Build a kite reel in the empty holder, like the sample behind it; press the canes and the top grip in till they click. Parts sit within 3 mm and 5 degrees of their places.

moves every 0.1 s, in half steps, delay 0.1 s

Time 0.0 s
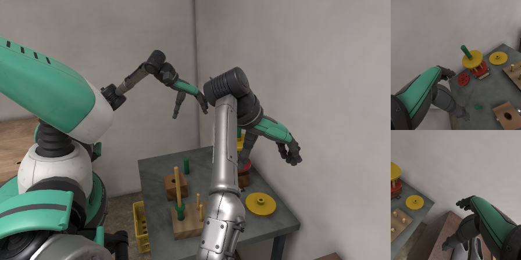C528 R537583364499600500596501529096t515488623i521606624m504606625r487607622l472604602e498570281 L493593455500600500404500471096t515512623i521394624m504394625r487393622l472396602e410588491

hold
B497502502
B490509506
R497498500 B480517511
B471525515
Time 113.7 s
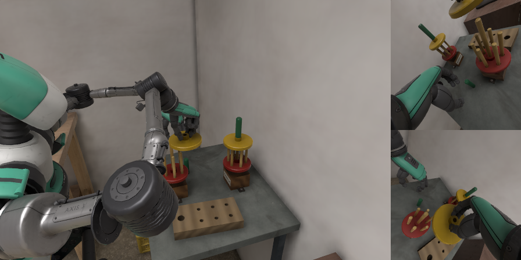C528 R488597422500600500574500567018t515531625i524564625m506564625r490543556l478541551e477567322 L474629471500600500408500539037t515479624i523428626m506428625r490460566l478461560e371589503

hold
R492500506
R481502515
R466502526502500501500
R456502536
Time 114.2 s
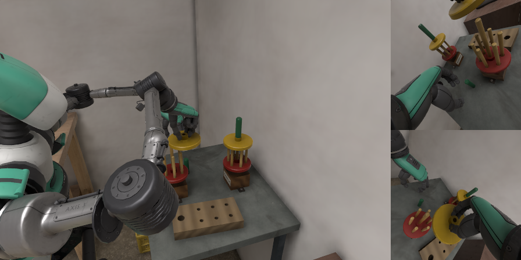C528 R486597424500600500574500567018t515531625i524564625m506564625r490543556l478541551e477567325 L474629471500600500408500539037t515479624i523428626m506428625r490460566l478461560e371589503

R452504540e496486541
R453504539e493484542
R461502530
R473506519
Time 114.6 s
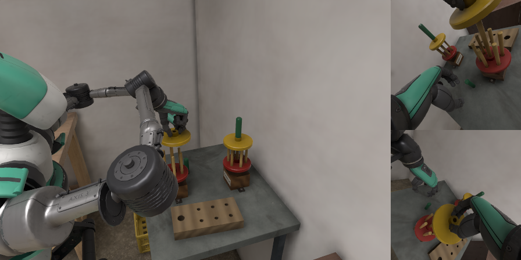C528 R478598431500600501574500567018t515531625i524564625m506564625r490543556l478541551e476565331 L474629471500600500408500539037t515479624i523428626m506428625r490460566l478461560e371588503

R489510509502500501500
R496518502
R498522499
R500522500t499521493
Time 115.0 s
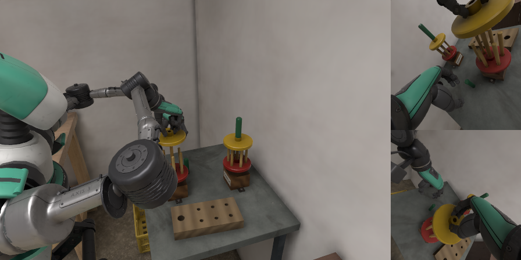C528 R474600434499600501574500567018t515531625i524564625m506564625r490543556l478541551e476565334 L474629471500600500408500539037t515479624i523428626m506428625r490460566l478461560e371589503

R500514500
hold
hold
R498516499
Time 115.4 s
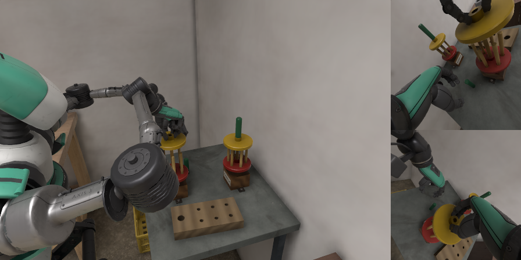C528 R475603434499600501574500567018t514531624i524563625m507564625r490543556l478541551e477566334 L474629471500600500408500539037t515479624i523428626m506428625r490460566l478461560e371589503

R497534500498500499500
R497548500500500497500t502520493
R499546502500500497500
R498540499
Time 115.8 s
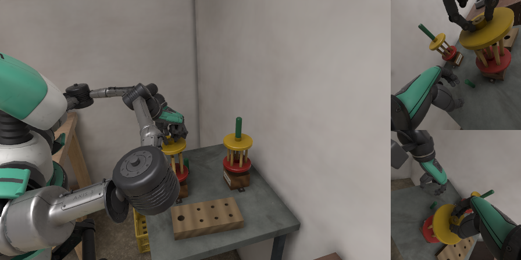C528 R474609434500600501574500567018t514531624i524563625m507564625r490543556l478541551e477568334 L474629471500600500408500539037t515479624i523428626m506428625r490460566l478461560e371589503

R498528499
R498514499500496500500
R500506500500492500500
R501504498500488500500
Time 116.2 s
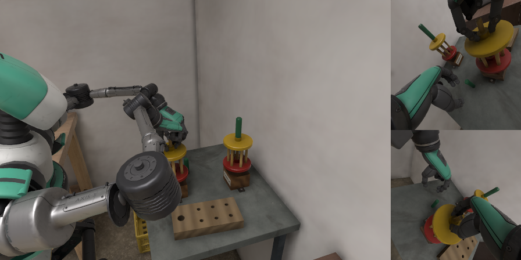C528 R474615434501600501574499568017t514531624i524563625m507564625r490543556l478541551e478571334 L474629471500600500408500539037t515479624i523428626m506428625r490460566l478461560e371589503

R501504498500484500500
R501504498500486500500
R500504500500490500500
hold
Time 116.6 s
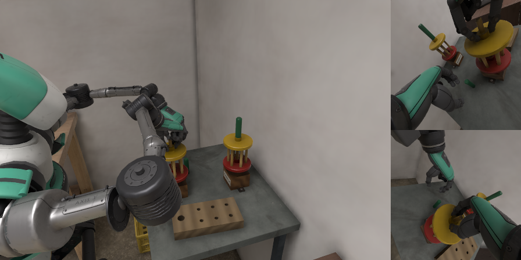C528 R474615434501600501567499574017t515531624i524564625m507564625r490543556l478541551e478572332 L474629471500600500408500539037t515479624i523428626m506428625r490460566l478461560e371589503

hold
Rt500515495i499493498m500492497 L507508495
Rt500505498i500498499m500497499 L514518491
Rt500499500i500501500m500501500 L526532483
